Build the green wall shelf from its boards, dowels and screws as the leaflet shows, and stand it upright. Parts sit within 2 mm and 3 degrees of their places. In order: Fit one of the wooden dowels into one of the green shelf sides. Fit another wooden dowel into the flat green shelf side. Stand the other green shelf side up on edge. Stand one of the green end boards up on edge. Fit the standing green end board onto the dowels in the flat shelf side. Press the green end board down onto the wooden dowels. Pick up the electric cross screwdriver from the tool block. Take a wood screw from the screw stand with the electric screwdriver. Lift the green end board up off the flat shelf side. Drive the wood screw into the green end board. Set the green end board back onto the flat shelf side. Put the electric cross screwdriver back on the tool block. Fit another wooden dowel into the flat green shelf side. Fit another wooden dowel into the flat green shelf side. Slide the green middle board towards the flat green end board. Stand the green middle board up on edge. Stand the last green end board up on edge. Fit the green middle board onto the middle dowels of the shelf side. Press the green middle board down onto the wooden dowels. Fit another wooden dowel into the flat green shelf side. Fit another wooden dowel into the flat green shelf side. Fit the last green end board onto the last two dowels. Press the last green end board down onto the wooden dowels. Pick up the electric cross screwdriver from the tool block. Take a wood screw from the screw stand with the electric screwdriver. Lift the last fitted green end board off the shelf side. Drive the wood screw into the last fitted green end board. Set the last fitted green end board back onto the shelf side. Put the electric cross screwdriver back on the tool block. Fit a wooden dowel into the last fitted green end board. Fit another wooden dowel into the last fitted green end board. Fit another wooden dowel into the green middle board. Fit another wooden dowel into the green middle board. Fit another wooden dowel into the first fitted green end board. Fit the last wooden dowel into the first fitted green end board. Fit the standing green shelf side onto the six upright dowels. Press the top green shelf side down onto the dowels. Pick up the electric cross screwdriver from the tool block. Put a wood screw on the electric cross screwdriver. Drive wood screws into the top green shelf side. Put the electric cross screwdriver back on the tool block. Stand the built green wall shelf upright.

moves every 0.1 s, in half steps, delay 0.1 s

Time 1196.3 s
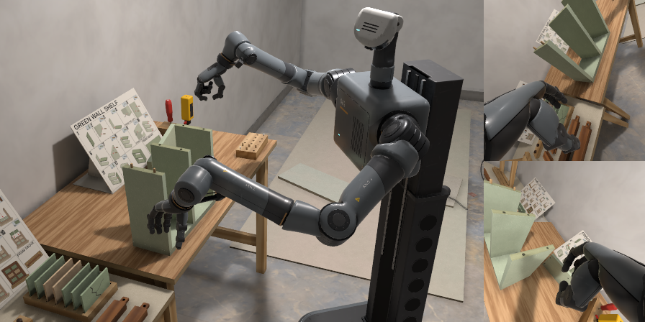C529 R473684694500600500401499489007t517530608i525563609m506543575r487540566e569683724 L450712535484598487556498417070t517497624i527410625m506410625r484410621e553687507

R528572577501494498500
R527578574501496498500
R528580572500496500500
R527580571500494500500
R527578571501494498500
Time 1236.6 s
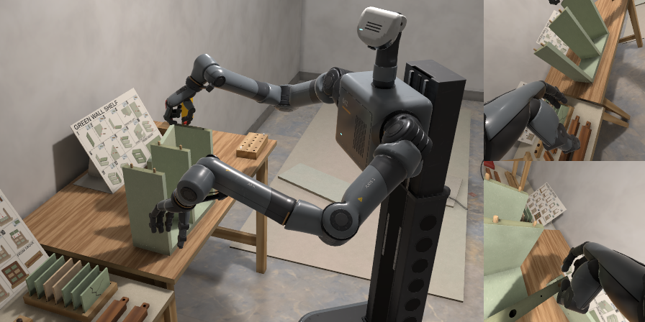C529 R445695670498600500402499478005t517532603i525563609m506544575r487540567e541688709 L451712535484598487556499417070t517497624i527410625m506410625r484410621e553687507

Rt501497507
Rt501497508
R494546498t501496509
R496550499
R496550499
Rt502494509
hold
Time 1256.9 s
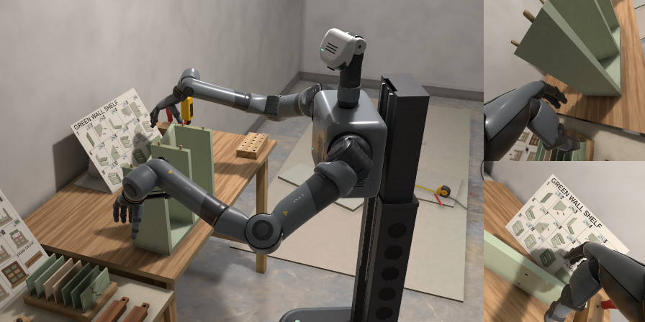C529 R424727736500600500402500519096t517487622i529606623m506607625r482606621e533701716 L416727568482598491537498407070t517497624i527410625m506410625r484410621e511702518

R499514487t500518502i499489501m500488500r501488500
R499514487i499489501m500488500r501489500
Rt500511500i499488500m500488500r501490500
Rt500504500i499488500m500488500r501489500
R500500500t500506500i499489500m500489500r501489500
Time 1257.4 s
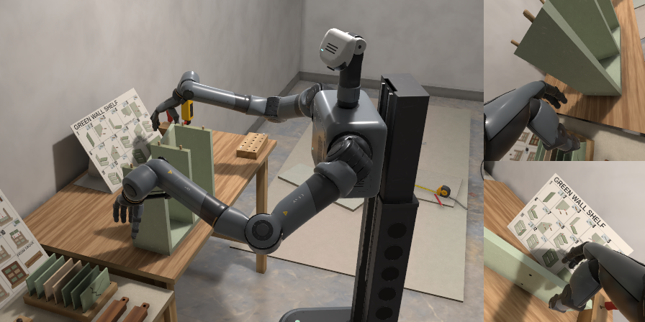C529 R424729734500600500402500519065t517507624i527589625m506590625r484590621e533702715 L416727568482598491537498407070t517497624i527410625m506410625r484410621e511702518

Rt500510499i500498500m500499500r500495500
Rt501531495i499488500m500495499r500497500
Rt500501500i500498500m500498500r500498500
Rt501514498i499487499m500490499
Rt499485502i500504500m500499501
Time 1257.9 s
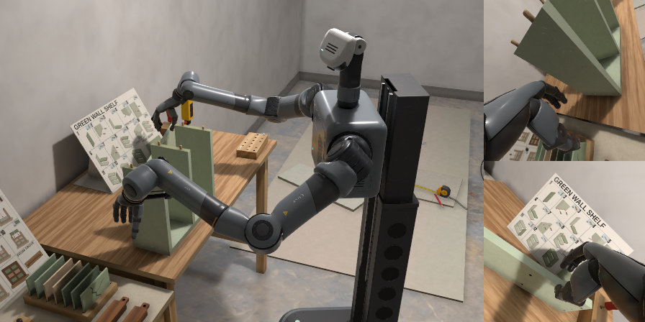C529 R424729734500600500402500519041t517522623i526578625m506581624r484583621e533702715 L416727568482598491537498407070t517497624i527410625m506410625r484410621e511702518

hold
Rt499487501
hold
hold
hold
R495520496500498500500
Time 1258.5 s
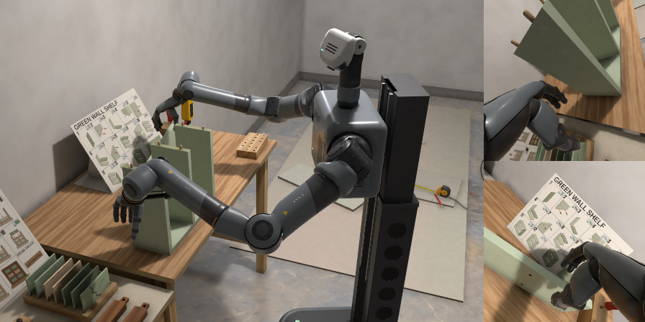C529 R424729734500600500402500519053t516512624i527582625m506582625r484582621e533702715 L416727568482598491537498407070t517497624i527410625m506410625r484410621e511702518

R490540494500494500500
R491556494
R494564498
R500568500
R501566498
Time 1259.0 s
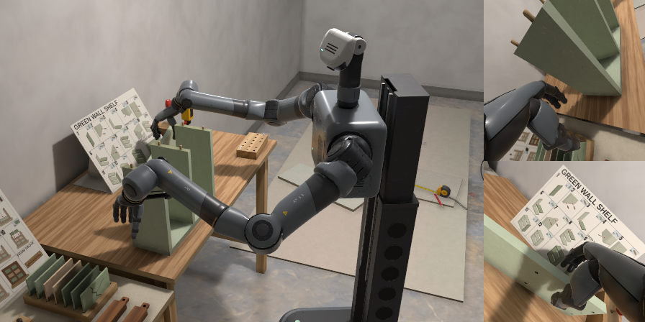C529 R422742733500600500401500516054t516512624i527582625m506582625r484582621e533706712 L416727568482598491537498407070t517497624i527410625m506410625r484410621e511702518

R500558500
R500546500
R502526501
hold
hold
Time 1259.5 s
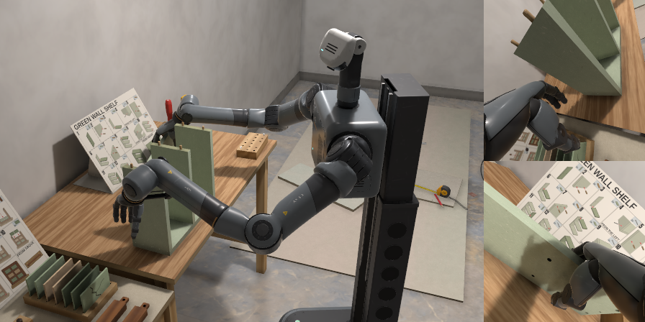C529 R422754733500600500401500516054t516512624i527582625m506582625r484582621e533709710 L416727568482598491537498407070t517497624i527410625m506410625r484410621e511702518

Rt500504500i500497500m500496500r500497500
Rt500507500i500495500m500494500r500495500
hold
Ri500495500m500494500r500495500
Rt500504500i499495500m500494500r500495500
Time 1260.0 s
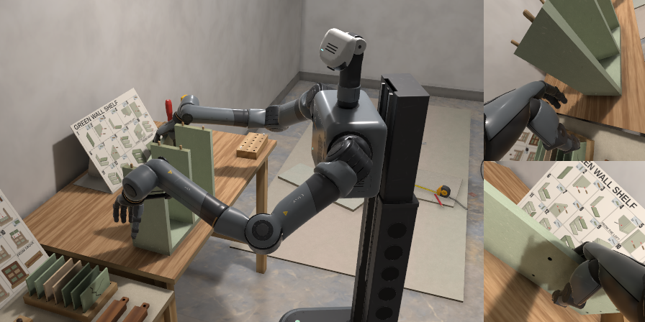C529 R422754733500600500401500516043t517517624i526578625m506576625r485578621e533709710 L416727568482598491537498407070t517497624i527410625m506410625r484410621e511702518

Rt500504500i499494500m500494500r501494500
Rt500504500i499494500m500494500r501494500
Rt500504500i499494500m500494500r501494500
Rt500505500i499494500m500494500r501494500
Rt500505500i499494500m500494500r501494500
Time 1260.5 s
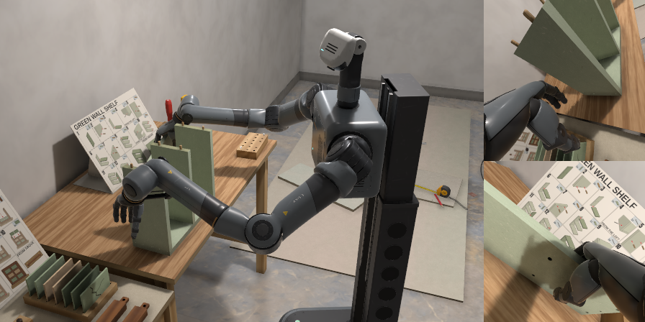C529 R422754733500600500401500516029t517523624i525569625m506567625r485569621e533709710 L416727568482598491537498407070t517497624i527410625m506410625r484410621e511702518

Rt500505500i499494500m500494500r501494499
Rt500505500i499493500m500498500r501494499
R500500500t500505500i499493500m500500499r501494500
Rt500505499i499493499
Rt501510497i499493497m500495498r501494500
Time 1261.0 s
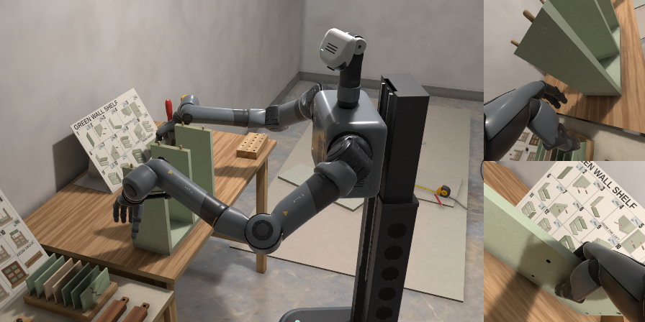C529 R422753733500600500401500516016t517529624i525560626m506563625r486561621e533709710 L416727568482598491537498407070t517497624i527410625m506410625r484410621e511702518

Rt504533486i498481492m500488496r500495498
Rt508550470i498471484m500483492r501491496
Rt510554464i497468482m500484492r501490496
Ri497467481m500483492
hold
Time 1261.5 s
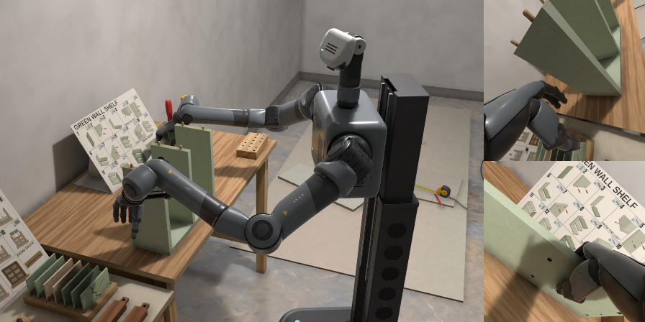C529 R422754733500600500401500516010t516532623i525559625m506559624r486559621e533709710 L416727568482598491537498407070t517497624i527410625m506410625r484410621e511702518

Rr501490496
Rm500483491
hold
L501500498
hold
hold
R500496500
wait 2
R500474500
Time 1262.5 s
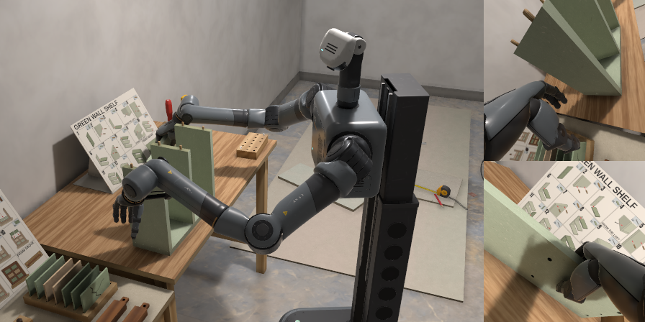C529 R422754733500600500401500516010t516532623i525559625m506559624r486559621e533709710 L416727568482598491537498407070t517497624i527410625m506410625r484410621e511702518

R501450498
R504424489501500507500
R510406476503502514500
R515398463506504522500
R518398455506504528500
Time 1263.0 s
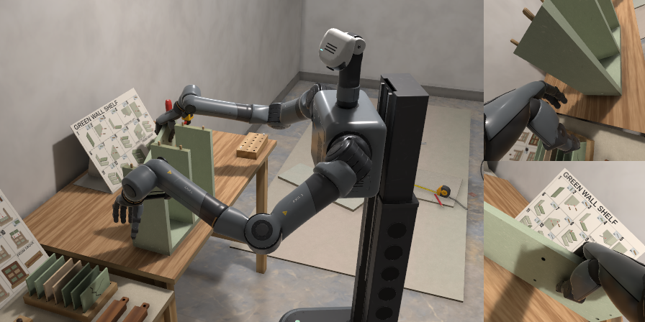C529 R423735729491600504402490518010t516532623i525559625m506559624r486558621e538708714 L416727568482598491537498407070t517497624i527410625m506410625r484410621e511702518

R520400450505504530500
R520400450507504531500
R518400449507504531500
R518402449504502532500
R520402450504502532500
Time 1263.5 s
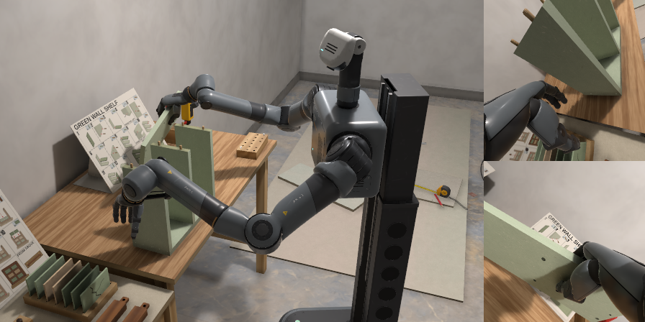C529 R427709716463592513410462519010t516532623i525559625m506559624r486558621e547712715 L416727568482598491537498407070t517497624i527410625m506410625r484410621e511702518

R519404452507504531500
R519404452507504531500
R518404451505504530500e492506493
R518404449505504530500e488502493
R521404448507504531500
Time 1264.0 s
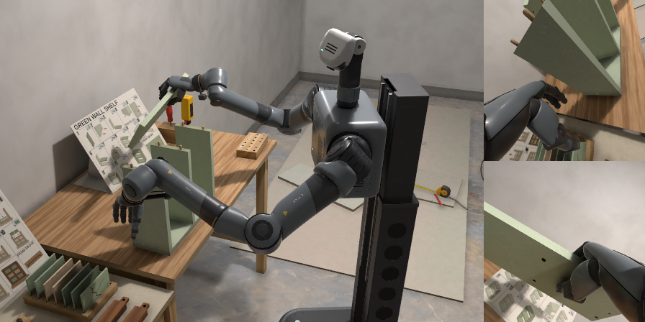C529 R430683704440577522425437518010t516531623i525558625m506559624r486558621e546714713 L416727568482598491537498407070t517497624i527410625m506410625r484410621e511702518

R522410444506504533500
R523416438506504533500
R525428428507502531500
R526438420507502531500m500484492r501489495
R527460416507504531500e480518470
